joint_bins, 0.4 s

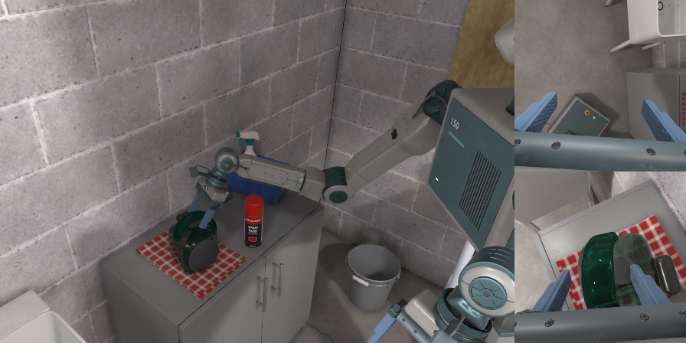R joints 32 17 73 -151 80 -28, 744 -349 213, 45 20 -87, 40 -91 0, 76. L joints 4 103 138 -91 69 84, 414 384 487, 31 -5 -95, 54 -81 22, 110. Torso joints 933. Camera 689 735 1074, -10 -84 -54, -99 10 3

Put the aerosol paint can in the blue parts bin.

128 130 134 130 133 130 177 128 128 128 128 128 128 255 128
